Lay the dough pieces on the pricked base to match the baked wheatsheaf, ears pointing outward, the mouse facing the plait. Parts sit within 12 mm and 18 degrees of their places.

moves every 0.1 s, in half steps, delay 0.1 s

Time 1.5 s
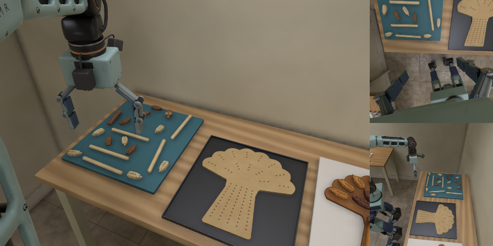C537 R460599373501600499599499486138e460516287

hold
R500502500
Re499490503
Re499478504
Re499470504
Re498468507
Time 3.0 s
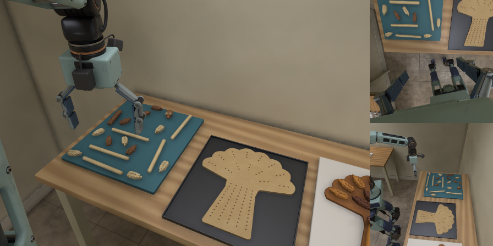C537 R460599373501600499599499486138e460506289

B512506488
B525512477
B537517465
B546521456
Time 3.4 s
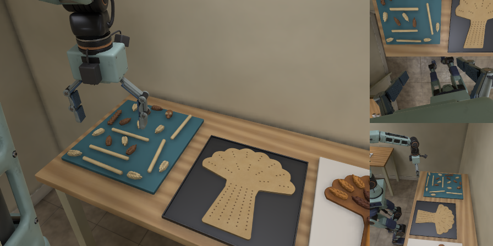C537 R463599383501600500598499480138e458506299

B552523451
B554524450
B553524450
B547521455
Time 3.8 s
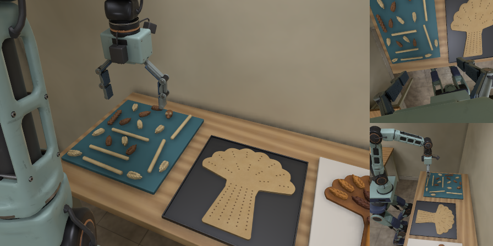C537 R475599406500600499594499465138e457506324

B538518463
B527513473
B516507484
hold
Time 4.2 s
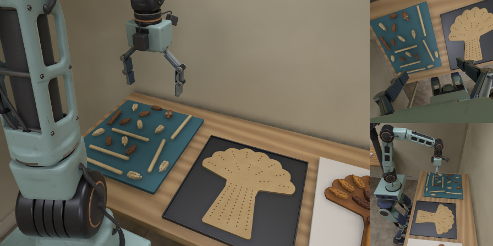C537 R483599419500600499590499457138e458506338

hold
hold
hold
hold
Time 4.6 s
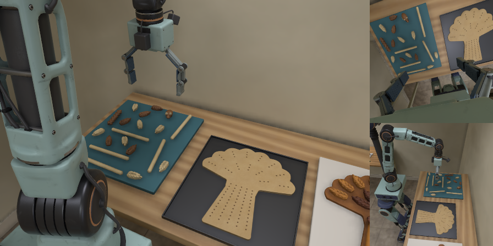C537 R483599418500600499590499457138e458506337

hold
R501504502500500500460
R502512506503500501460
R505530515503500501460
R509548524500500500460
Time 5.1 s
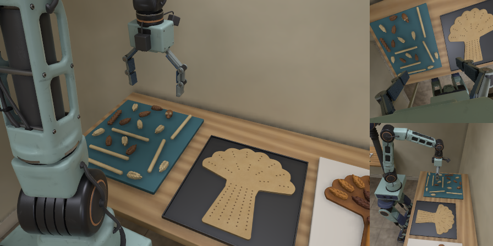C537 R484601419500600500590500457125e458506339

R511570536500500500460
R514584544500502500460
R516590545500502500460
R516590545502500499460
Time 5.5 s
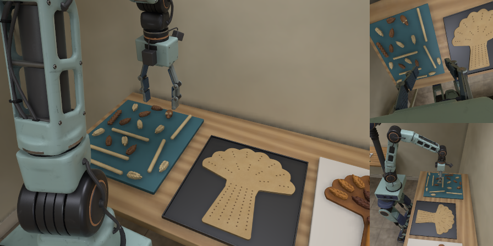C537 R486617427500600499590500457068e460511354

R516588545502500499460
R516588545502500499473
R514590546
R514586544
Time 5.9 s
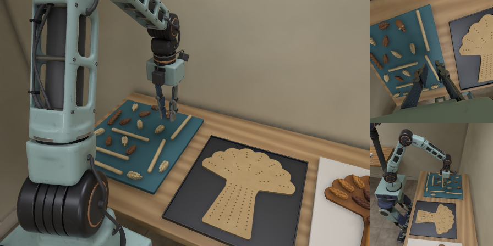C537 R490637437500600499590500457020e463520371

R513570536502502499500
R510552528
R506532517
R503516508
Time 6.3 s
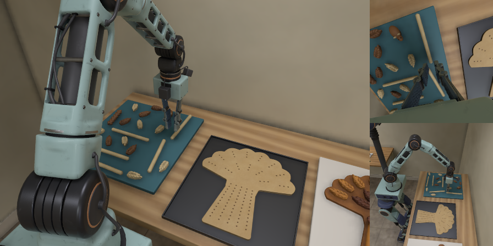C537 R493651444500600499590500456020e466527381

R499504504
hold
hold
hold
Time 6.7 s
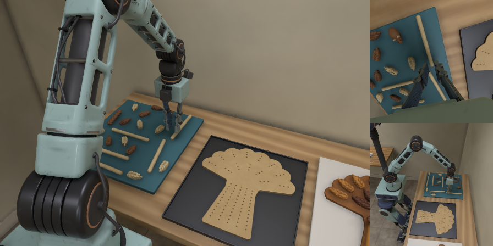C537 R493652445500600500590500456020e466528381

hold
R500514500
R500528500
R499536503
R499532503
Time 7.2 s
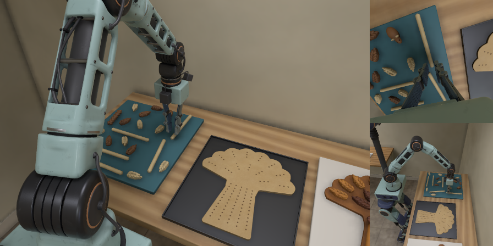C537 R493655445500600500590500456020e466529382

R500522500
R501512497
R500504500
hold
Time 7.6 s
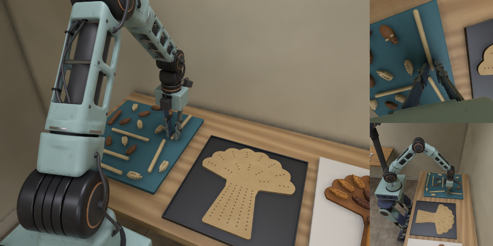C537 R493661445500600500590500456020e467531385

hold
hold
R500500500500500500491
hold
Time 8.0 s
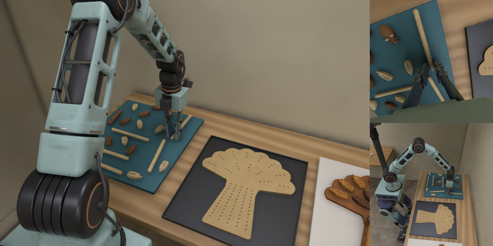C537 R492661445500600500590500456017e467531385

hold
hold
R502498499
R502484499
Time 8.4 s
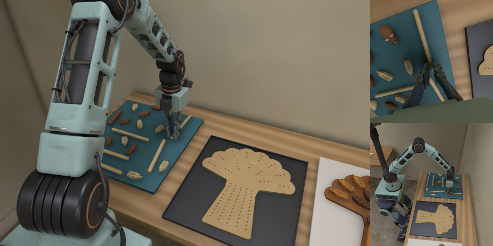C537 R492661445500600500590500456011e467531385

R500470500
R502462495
R505462485
R517470464
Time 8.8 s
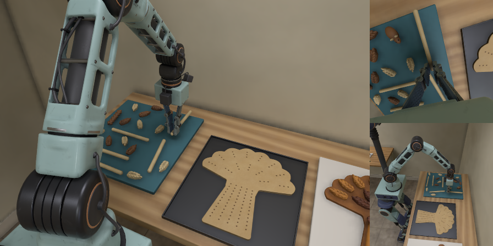C537 R493653444500600500590500456011e466527381

R526484442
R539492418
R546494403500498500500
R551496393
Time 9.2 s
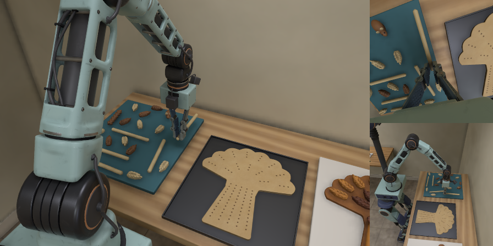C537 R501650427500600500590500456011e469520370

R551500393
R552502395
R550500395
R549500393499498498500
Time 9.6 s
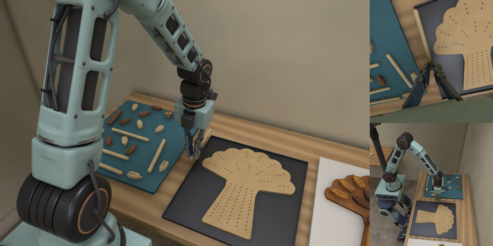C537 R512650403500600501590501457011e474514358

R550502395
R552508395
R552512395
R550512395
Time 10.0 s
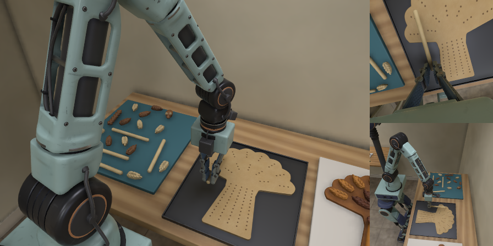C537 R522652380500600501591501458011e478512349

R548512396497498499500
R541508413
R530504436
R518502462
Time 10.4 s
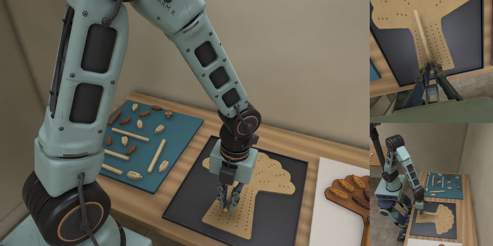C537 R531654361500600501591501459011e483512343

R510502480
hold
hold
hold
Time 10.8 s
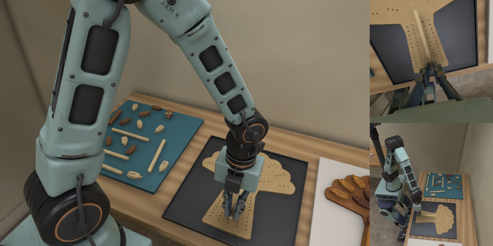C537 R532654358500600500591500459011e484512342

hold
hold
R494502500
R487508500
R489514500
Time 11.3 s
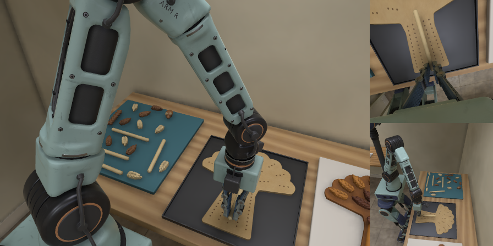C537 R531655358500600500591500459011e484512343

R494518500
R498524501
R500528500
R500522500
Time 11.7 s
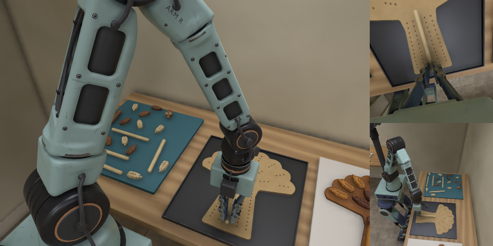C537 R530659358500600500591500459011e486513344

R500510500500500500503
R500502500
hold
hold
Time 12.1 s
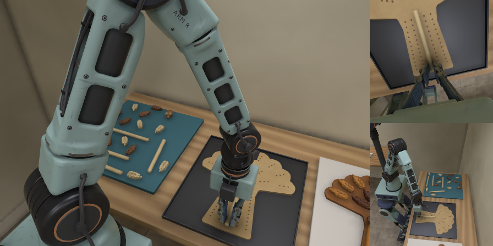C537 R530661358500600500591500459015e489515346

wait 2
R500486500
R498470501
R495460504
R488462508500500500505
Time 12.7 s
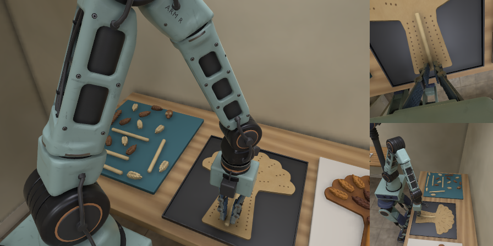C537 R530656359500600500591500458015e484512343

R471472525500498500500
R449482541500496500500
R428488561498494501500
R414492575501492502500
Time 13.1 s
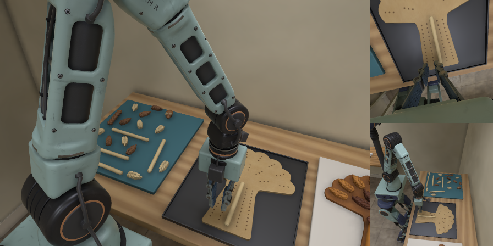C537 R519651367501600500592499461020e475509342

R409496577501490502500
R407498578501490502500
R407502578501490502500
R407504580501490502500
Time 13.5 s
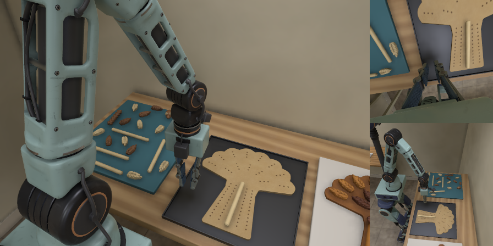C537 R499650385501600499595499468020e468509345

R407506580501490502500
R410508576503490501500
R425506563503492501500e476510534
R445504547
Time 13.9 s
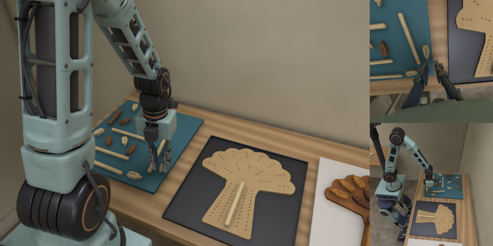C537 R481652401501600500597499475020e462510353

R466502529501498502500
R484500514501498502500
hold
hold
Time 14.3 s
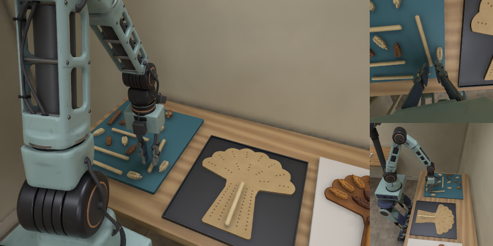C537 R476652405500600500597499476020e461511355

hold
hold
hold
R498516501
R496530501
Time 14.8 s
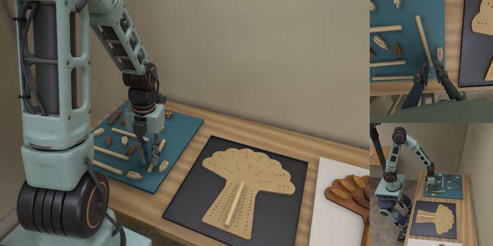C537 R476652405500600500597500476020e461511355

R498536501
R500534500
R500524500
R500512500
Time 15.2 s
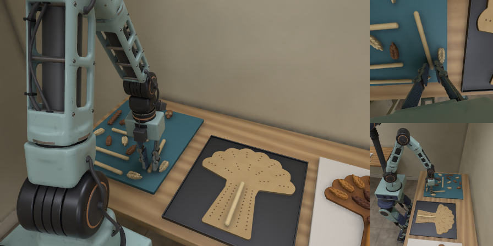C537 R476660405500600500597500476019e462514362

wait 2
R500500500
hold
R500500500500500500492
hold
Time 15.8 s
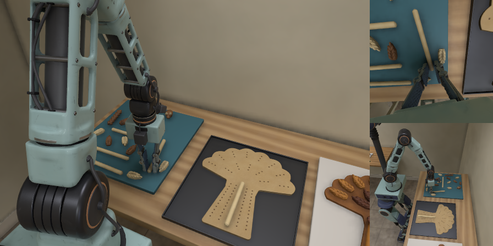C537 R476661405500600500597500476019e463515363

hold
hold
R500498500
R500486500
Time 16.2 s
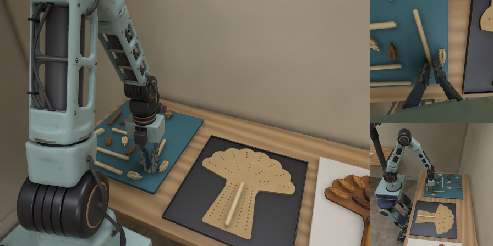C537 R476661405500600500597500476012e463514362

R502470499
R505462496
R509462490
R525472476500504500500
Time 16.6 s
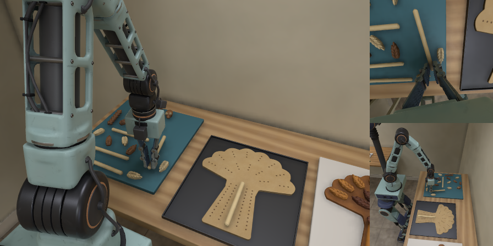C537 R476654404500600500597500476012e462511355

R544484461500508500500
R565492445500510500500
R576496433500512500500
R582498426500514500500
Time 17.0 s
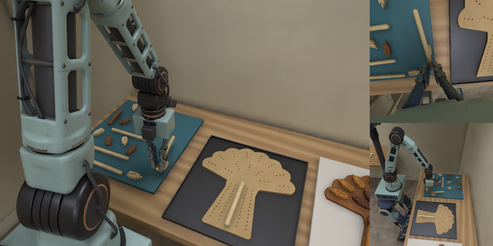C537 R487651395500600500595500470012e465509347

R583500428500514500500
R581504429497514499500
R582506426497516499500
R582512426499514498500
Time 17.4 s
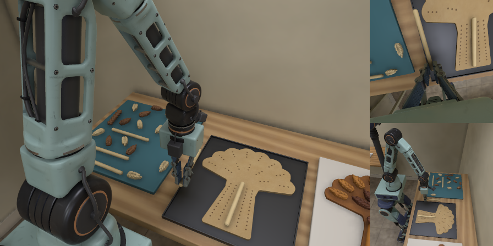C537 R505651378499600501592501460012e470508343

R581516429499514498500
R568514442497512499500
R552508456497508499500
R530504472
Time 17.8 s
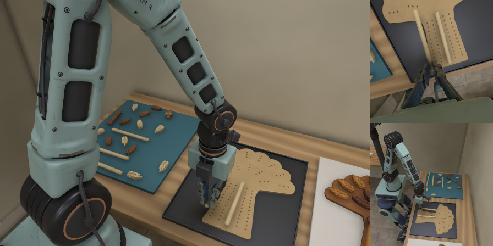C537 R521654364499600501587501451012e478510343

R512500487499502498500
R505500496
R502500499499500498500
hold
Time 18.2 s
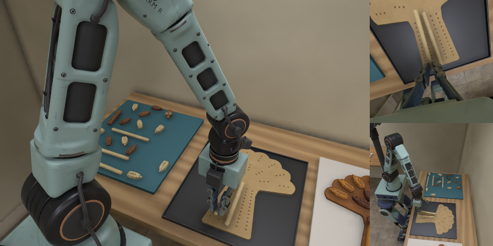C537 R523654361499600500587501450012e479510343

hold
hold
R501512502
R501526502
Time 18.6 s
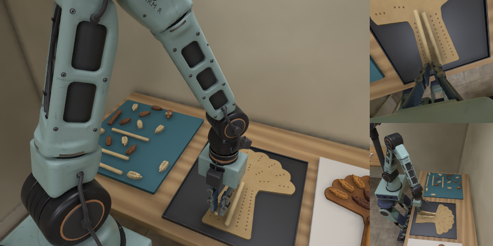C537 R523654361500600500587500450012e480511343

R500530500
R500528500
R502520499
R502512499500500500503
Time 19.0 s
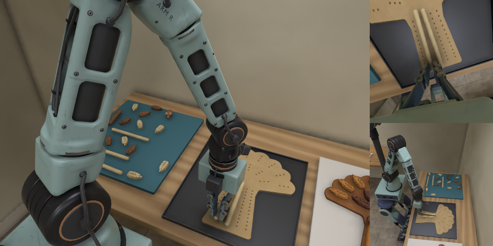C537 R524661361500600500587500450012e485513347

hold
hold
hold
R500484500
